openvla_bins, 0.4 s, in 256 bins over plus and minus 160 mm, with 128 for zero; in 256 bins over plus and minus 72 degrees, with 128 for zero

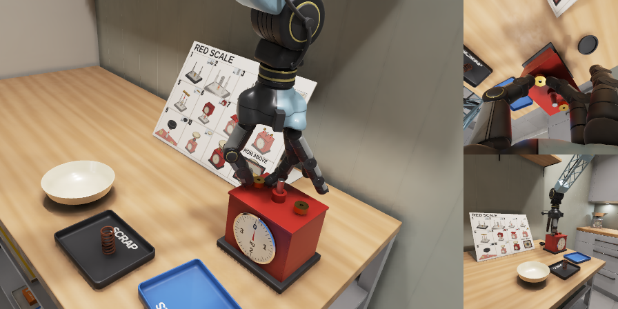R 52 39 679, -10 87 48, 99 5 13, 18, tips 0 -23 175, 30 100 175, 0 19 178, -30 109 170. Camera 514, 9 -87 -49

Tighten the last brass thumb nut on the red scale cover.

128 128 128 129 122 124 35 128 121 130 128 131 126 128 136 131 128 128 128
